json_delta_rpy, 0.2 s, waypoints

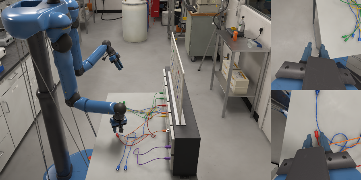R 348 -288 61, -11 36 -93, 95 30 0, 28. L 408 352 203, 45 -20 -87, -42 -91 -1, 28. Base. Camera 366 -1627 1094, 7 87 -49, 100 -9 -3

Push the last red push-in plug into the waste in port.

{"right": {"position": {"x": 0.1, "y": 0.1, "z": -0.2}, "rotation": {"roll": -0.3, "pitch": 0.0, "yaw": -0.1}}, "left": {"position": {"x": -0.2, "y": 0.3, "z": 0.0}}, "base": {"forward": 0.1, "left": -0.2, "turn_left": 0.0}}
